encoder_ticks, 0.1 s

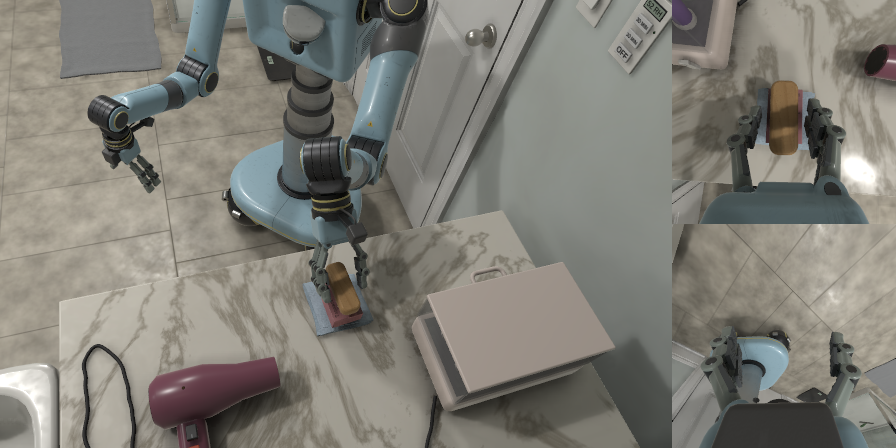R joints 30 0 92 0 -115 0, 510 -241 633, -3 0 -100, 0 -100 0, 104. L joints 59 11 90 -18 -110 -149, 658 419 924, 41 46 -79, 75 -66 1, 58. Torso joints 271. Camera 1044 517 1694, -53 -18 -83, -47 88 11
2393,2048,3092,2049,737,2049,104,2718,2176,3070,1846,797,355,58,271

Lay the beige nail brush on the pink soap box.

2393,2048,3092,2049,737,2049,104,2728,2175,3070,1843,789,350,58,271
